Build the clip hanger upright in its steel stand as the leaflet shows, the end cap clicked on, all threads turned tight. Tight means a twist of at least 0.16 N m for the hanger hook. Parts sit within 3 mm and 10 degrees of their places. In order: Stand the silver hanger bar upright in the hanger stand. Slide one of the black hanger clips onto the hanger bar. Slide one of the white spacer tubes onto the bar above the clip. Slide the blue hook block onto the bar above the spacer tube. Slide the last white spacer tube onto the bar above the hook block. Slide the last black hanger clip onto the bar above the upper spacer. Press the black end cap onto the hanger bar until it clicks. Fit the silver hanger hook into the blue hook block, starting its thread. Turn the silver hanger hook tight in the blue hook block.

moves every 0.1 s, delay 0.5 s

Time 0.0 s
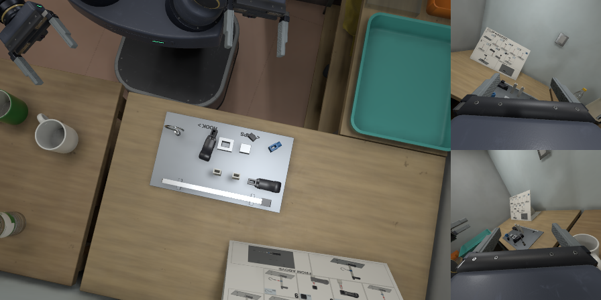C582 R407714326562507422425534443110e369650422 L515704329493507400407464504110e457654398

hold
B499503500
B497511501
B494523503
B490535505
R504499500 B487545506
L502500501 B485553507
B483560508
B482562508
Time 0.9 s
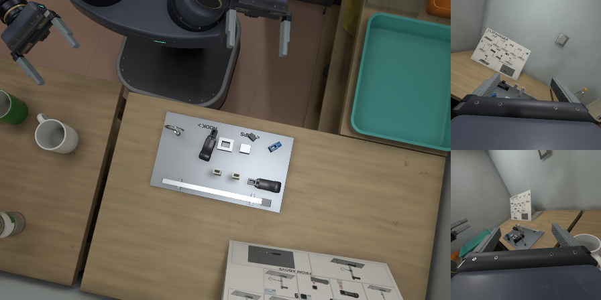C582 R410714326563507422425535443110e371650422 L518704329493507400407464504110e459654398

B482564508
B482563508
B483562508
B484557507
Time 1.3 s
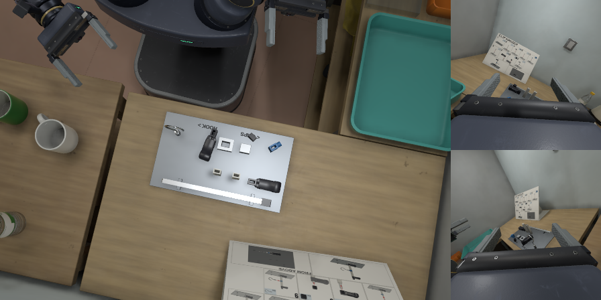C582 R429714325564507423426535442110e389650421 L537704329495507400407464502110e478654397

B486549506
R499500501 B489540505
B492530504
B495519503
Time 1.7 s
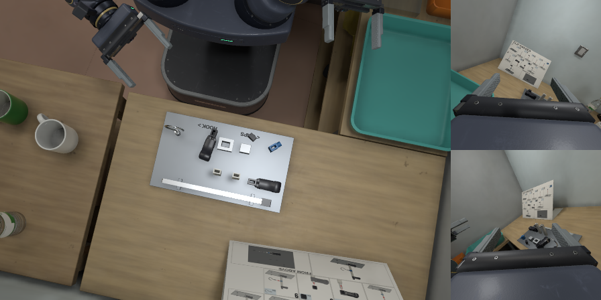C582 R459714325566507425428534440110e417650419 L567704332497507400407464500110e506654398

hold
hold
hold
hold
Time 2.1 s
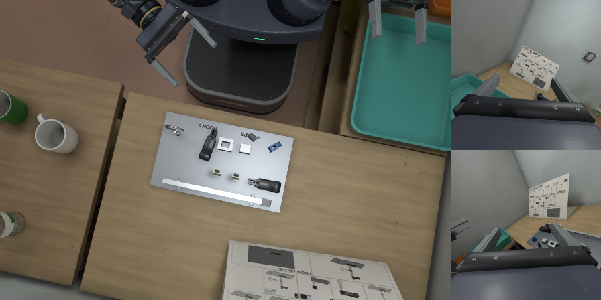C582 R485714325567507426429534439110e439650418 L593704334499507400407464498110e528654399

hold
R500506489500497504460
R499513475500493507460
R498520462501490510460
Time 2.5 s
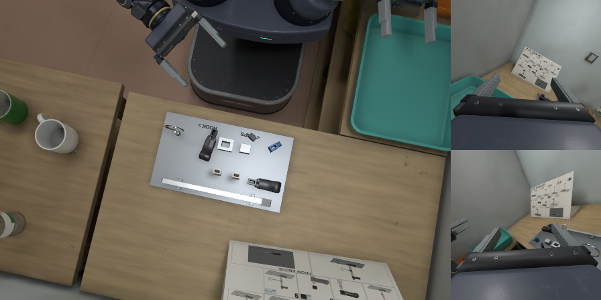C582 R488714325567507426429534438110e444650418 L596704334500507400407464498110e533654399

R497524456501488513500
R497526452501487515460
R497526452501487515460
R496526452501487515469
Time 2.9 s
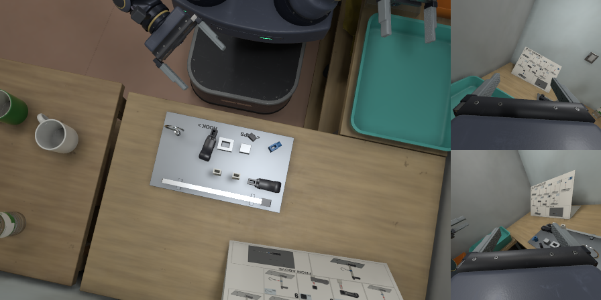C582 R488715322569509428430532436110e443650416 L596704334500507400407464498110e533654399

R496526453501487514500
R496526452501487514500
R495527451500487515500
R495525453500488515500
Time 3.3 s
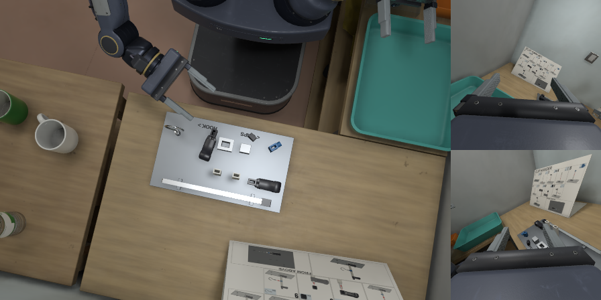C582 R487726303578524442438521424070e437654394 L596704334500507400407464498110e533654399

R496526452500487515500
R501528457500487515500
R507531463501487515500
R513527476500489512500
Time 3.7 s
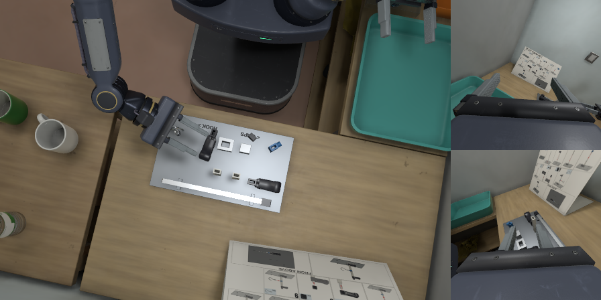C582 R485737282581542459451511414041e437664371 L596704334500507400407464498110e533654399

R515522487500492509500
R510511496499496505500
R504503500
R500499501
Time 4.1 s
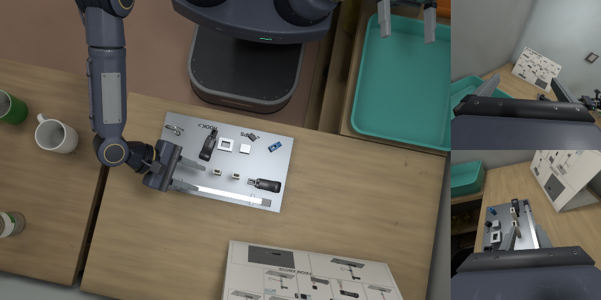C582 R483750263576560475468503405041e444678350 L596704334500507400407464498110e533654399

hold
R500499501500500500500
R500499501
R502504500
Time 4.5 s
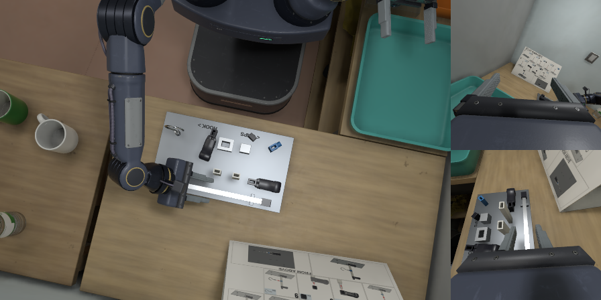C582 R488758258571568484478500403041e452688340 L596704334500507400407464498110e533654399

R506513500
R510521500
R510525500
R509525499
R508523499
R506516500
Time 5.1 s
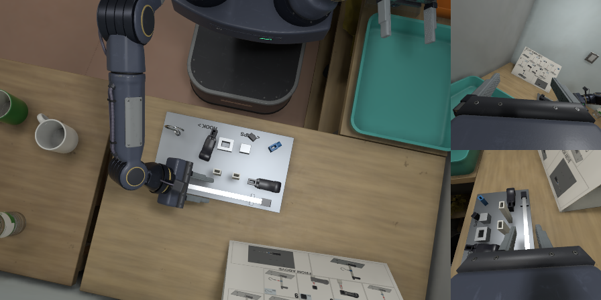C582 R488758258571568483477500403041e452688340 L596704334500507400407464498110e533654399

R503507500
hold
hold
R500499501500500500460
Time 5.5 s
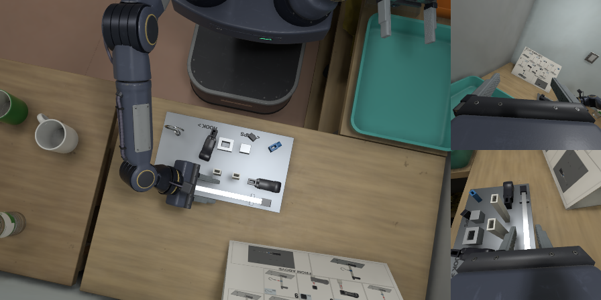C582 R492768257571568483477500403041e453693337 L596704334500507400407464498110e533654399

hold
hold
hold
hold
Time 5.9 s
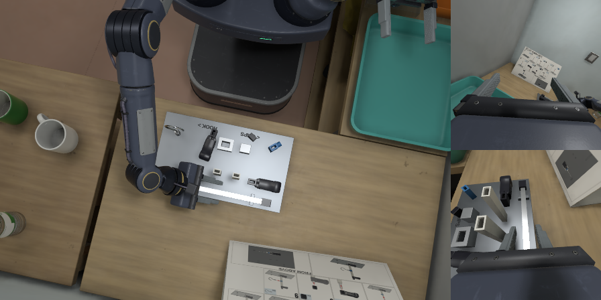C582 R494773257571568483477500403041e453695336 L596704334500507400407464498110e533654399

hold
hold
hold
hold
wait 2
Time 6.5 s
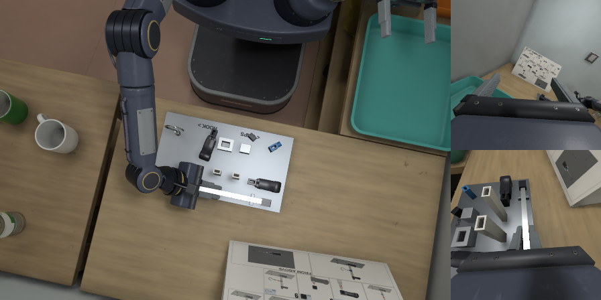C582 R494773257571568483477500403012e453695336 L596704334500507400407464498110e533654399

hold
R501498502
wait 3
R500486501
R500472502499500502500
R500458505496499506500
R501452509493498511500
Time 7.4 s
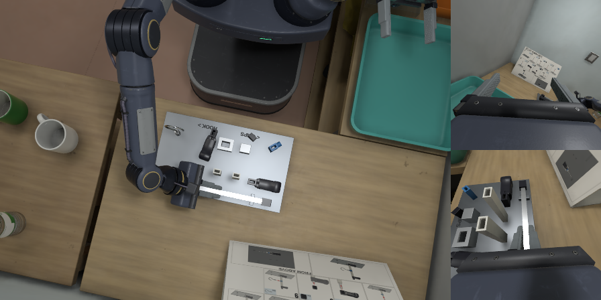C582 R494772257571568483477500403011e453695336 L596704334500507400407464498110e533654399

R500446511491498515500e520452529
R501448514490497517500
R502452517488494520500
R502459520486491523500
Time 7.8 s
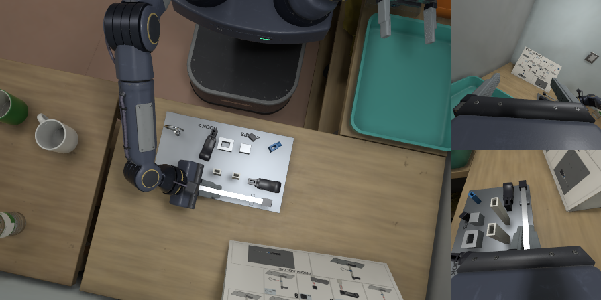C582 R494765258570569483477498403011e454691338 L596704334500507400407464498110e533654399

R503469522485489525500
R504476523486488525500
R504481522487488524500
R504481522486487525500
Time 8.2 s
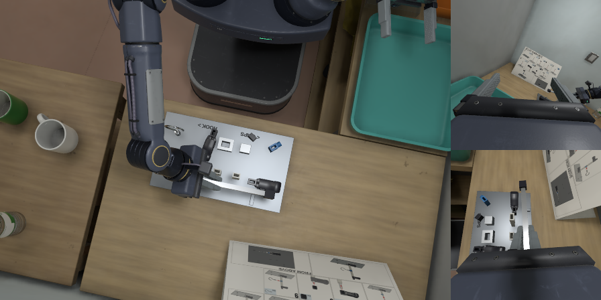C582 R494744262554580475483481403011e461673349 L596704334500507400407464498110e533654399

R504481522486487525500
R505480522487487525500
R504484520488486524500
R503489518490484524500
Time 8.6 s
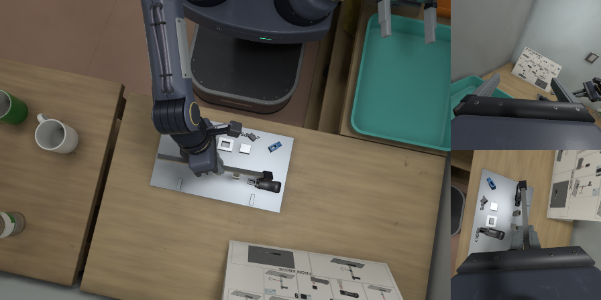C582 R496732271529589464510460409011e470658365 L596704334500507400407464498110e533654399

R502495514492482523500
R502500512494480523500
R501505510496480523500
R501508508498480522500
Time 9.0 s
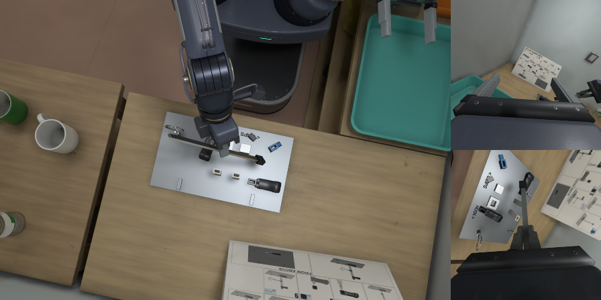C582 R497724280505586450543453423011e477651380 L596704334500507400407464498110e533654399

R501509508498479522500
R501508507498480521500
R500506506499484517500
R500505505499488513500
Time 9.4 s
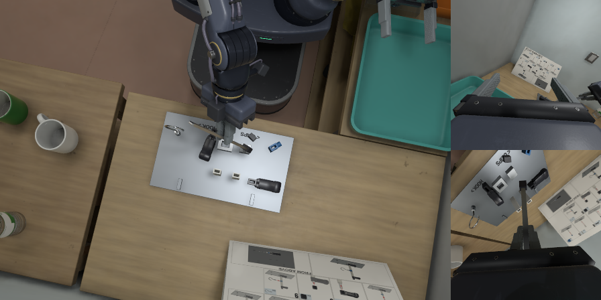C582 R498723285491580440575466444011e482648390 L596704334500507400407464498110e533654399

R500503503499493507500
hold
hold
R500506500
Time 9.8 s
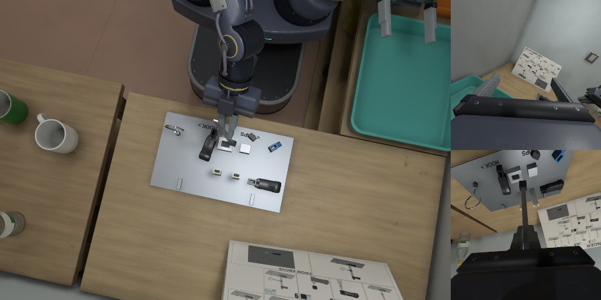C582 R499726288485575435595492469011e485648393 L596704334500507400407464498110e533654399

R500512500
R499512500
R499508501
R499506501
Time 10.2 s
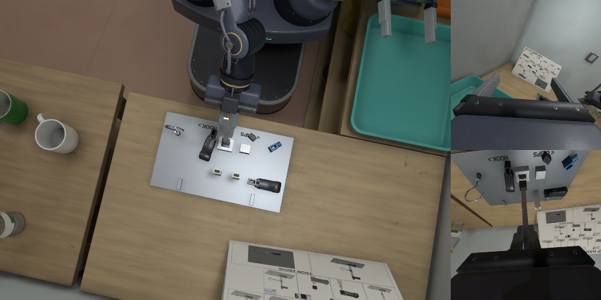C582 R499727289484573433597500478011e486648394 L596704334500507400407464498110e533654399

R500505501
R500505501
R500505501
R500503501
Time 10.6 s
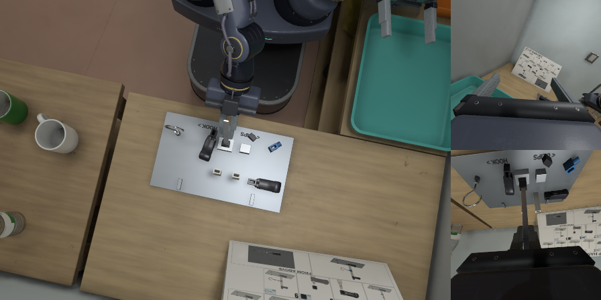C582 R499731289485573433597500478011e488648392 L596704334500507400407464498110e533654399

hold
hold
R500506501
R500511501
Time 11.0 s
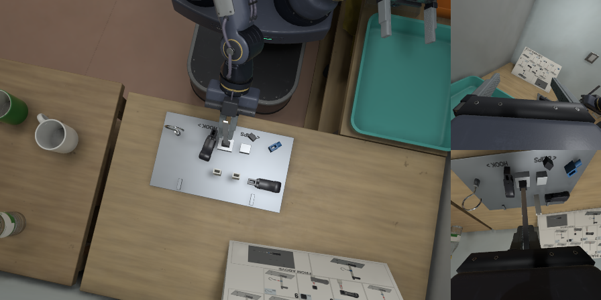C582 R499734289484573433597500477011e490649391 L596704334500507400407464498110e533654399

R500510501
R500506501500500500513
hold
hold
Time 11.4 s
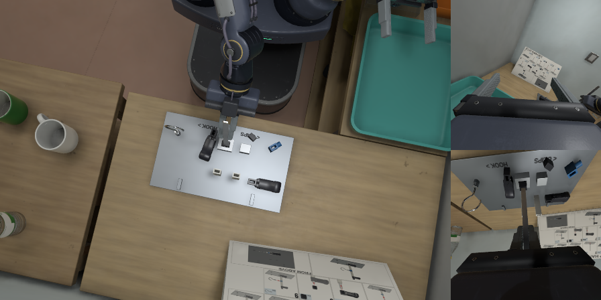C582 R499735289484573433597500477011e491649391 L596704334500507400407464498110e533654399

hold
hold
hold
hold
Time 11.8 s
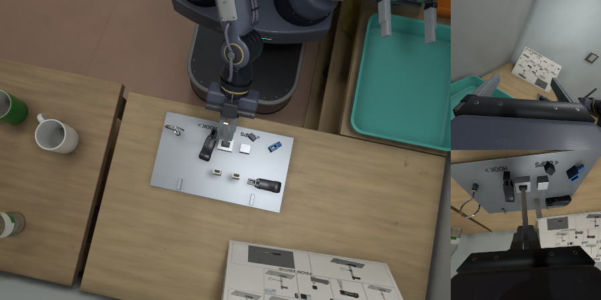C582 R499739289484573433597500477011e494650390 L596704334500507400407464498110e533654399

hold
hold
hold
hold
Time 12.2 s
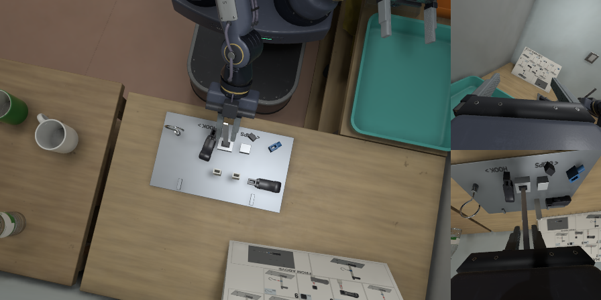C582 R499739289484573433597500477024e494650390 L596704334500507400407464498110e533654399

hold
R502494511 L491505492501506497460
R503488522501501499500 L482512481502513495460
R499486528501505494500 L473518472502519492460
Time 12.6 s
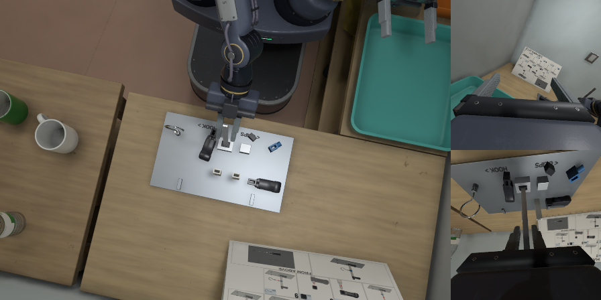C582 R499739289484573433597500477024e494650390 L596704334500507400407464498110e533654399

R492489525502511488500 L468522467502523490500
R485494519503516483500 L464525465502525489460
R481498514503519479500 L463526463502526489460e571489485
R479500510503520478500 L464526464502526489467e569495478
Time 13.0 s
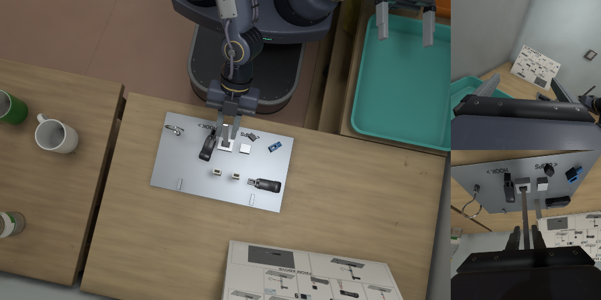C582 R499738291485573433597500477024e494650391 L594706331494508401406466503110e535653400

R479500510503520478500 L464525465502526489500e569501474
R479500510503520478500 L464525466502526489500
R479500510503520478500 L465526466502525489500
R479500510503520478500 L466526466501525489500
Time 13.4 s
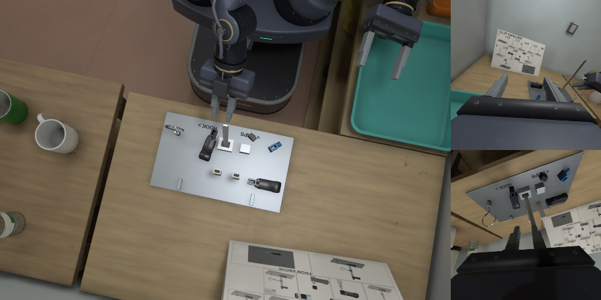C582 R496734301488577438590483461024e484646400 L580715318464514408408479533070e558646401

R479499510503520478500 L466526466501525489500
R480499509503519478500 L467525467501525489500
R479499509503520478500 L467525467501526489500
R480499509503520478500 L469525467501525489500
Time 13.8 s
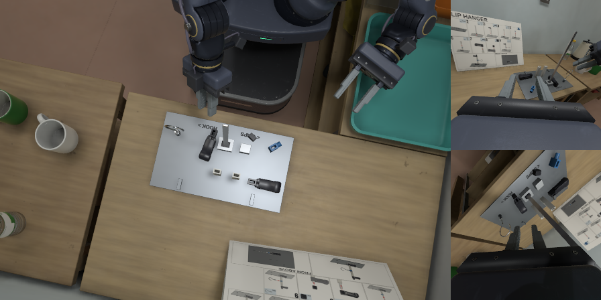C582 R487734305497582443565459436024e472645402 L565726303435524428424491565043e587647390

R479499510503520477500 L469526466501525489500
R479498510503520478500 L469526467501525489500
R479498510503519479500 L471526469501524489500
R479498510504520478500 L471526468501525489500
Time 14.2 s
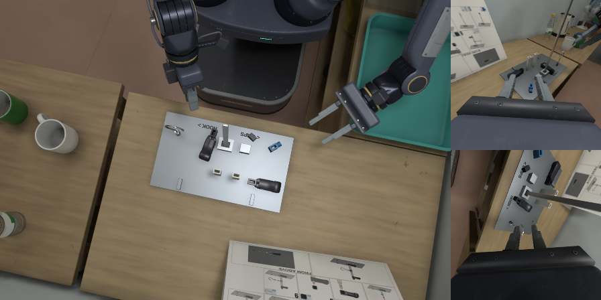C582 R480734308506584446533447422024e460646406 L552736290419535452449499586043e610658370

R479498509503520477500 L473524470501523490500
R479498509503520478500 L478520475501519492500
R479498509503520478500 L485513482501513495500
R480497509503520478500 L492506491500507497500
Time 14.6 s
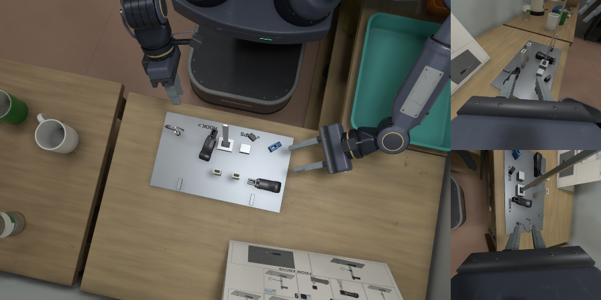C582 R470733312519581445486447416024e450648412 L538748275414550488488503599043e613672344

R479497509503520478500 L497502497
R480497509503519479500
R480497508503518479500
R484498506502515484500
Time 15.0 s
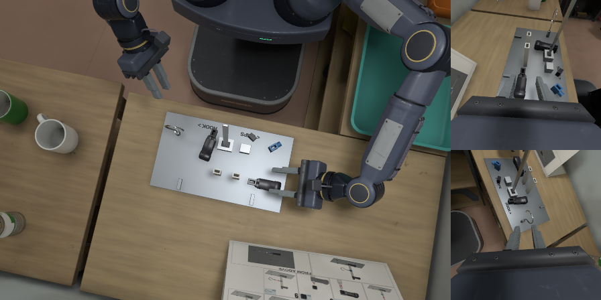C582 R461733316528576442447461424024e442651418 L527758263422560515519500598043e599687322

R488498505502511488500
R494499503501506493500
Re496502501
hold
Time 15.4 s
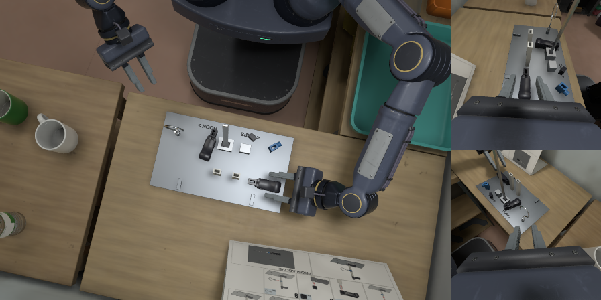C582 R453732319534568435419486443024e438653425 L526759261423562518523500597043e595691318

hold
hold
hold
L501498502
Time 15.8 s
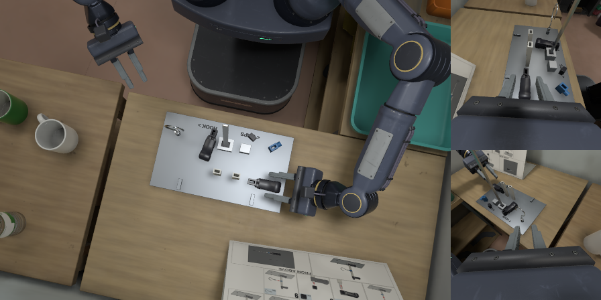C582 R448732321535564432411501455024e436655428 L526759261423562518523500597043e595690318

hold
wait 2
L496507502
L492515502
R500499501 L490521503
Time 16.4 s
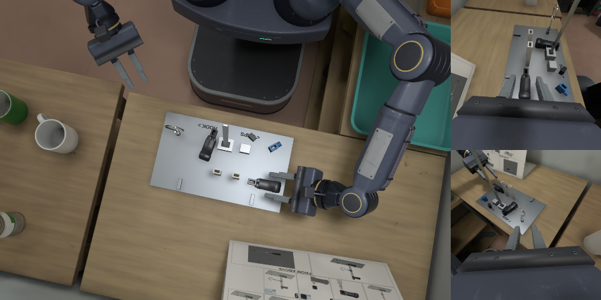C582 R448732321535564432411500454024e435656428 L526759261423562518523500597043e595690318

L490521503
L490520503
L492515502
L496509502
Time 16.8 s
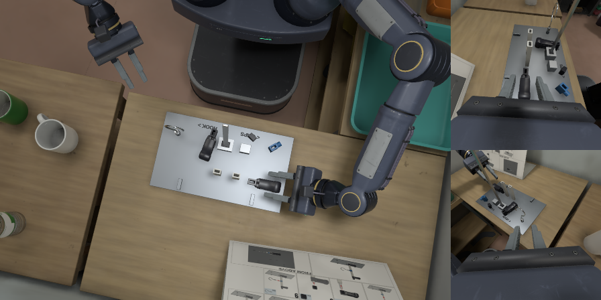C582 R448732321535564432411500454024e435655428 L525761262423562518523500597043e595691318

hold
hold
L500499500500500500460
L500499500500500500460
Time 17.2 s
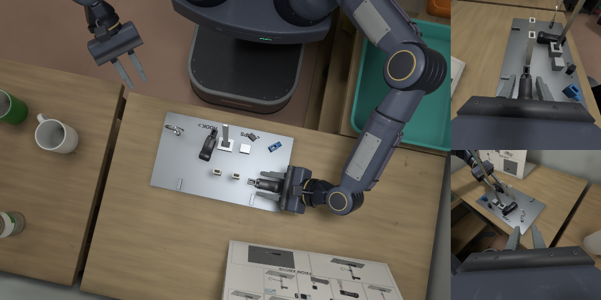C582 R448732321535564432411500454024e435655428 L521770263423561518523500597043e594695315

L500499501500500500460
L500499501500500500465
hold
hold
hold
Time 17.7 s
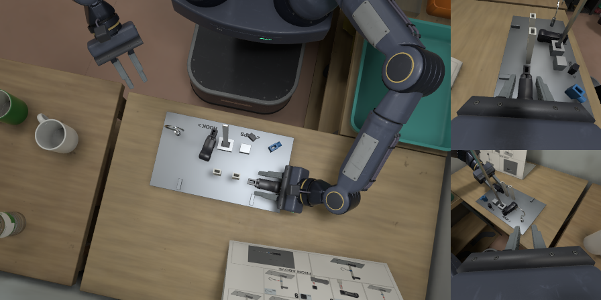C582 R448732321535564432411500454024e435656429 L520771263423562518523500597043e593696315

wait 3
L500487501
L500474501
L500460501
L500453501
L499448503
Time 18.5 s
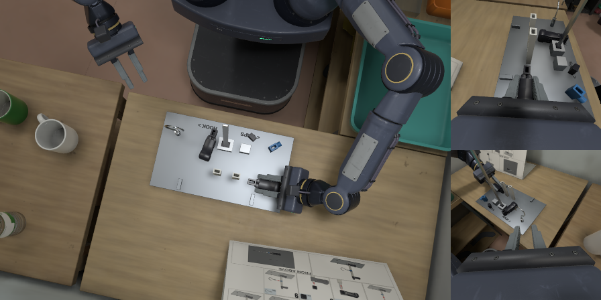C582 R448732321535564432411500454024e435655429 L520771263423562518523500597027e593696314

L496448506
L491448510
L487450514e498478516
L484452517
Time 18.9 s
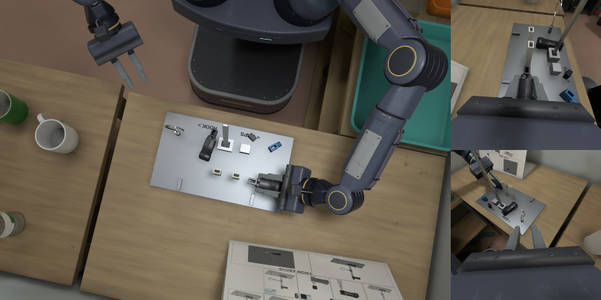C582 R448732321535564432411500454024e435656429 L520762263423562518523500597027e593691317

L483453518
L482452519
L482453519
L483454518
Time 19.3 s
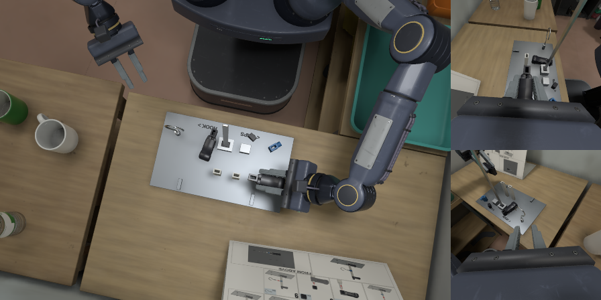C582 R448732321535564432411500454024e435655428 L518740265423562518523500597027e592680324

L484457517
L487464515
L490474511
L495486506
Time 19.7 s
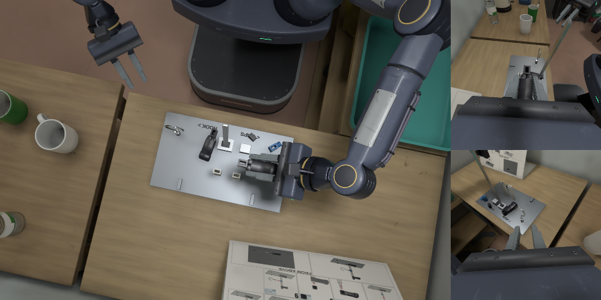C582 R448732321535564432411500454024e435655428 L511721272423562518523500597027e590671331

hold
hold
hold
hold
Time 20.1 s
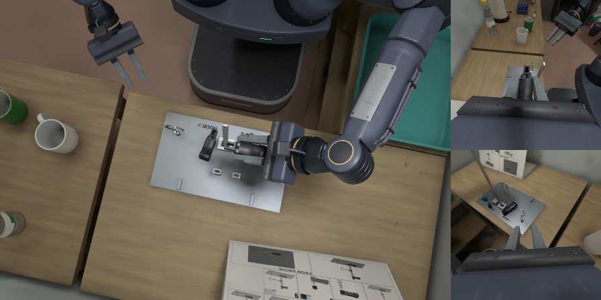C582 R448732321535564432411500454024e435655428 L504703279423562518523500597027e587665337

L500491508
L500483516
L500484521
L500493519
L500500512
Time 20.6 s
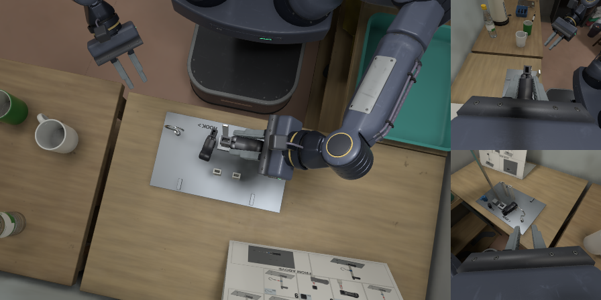C582 R448732321535564432411500454024e435655428 L503700280423562518523500597027e586664338

L500504505
L500506501
L501506500
L501505501
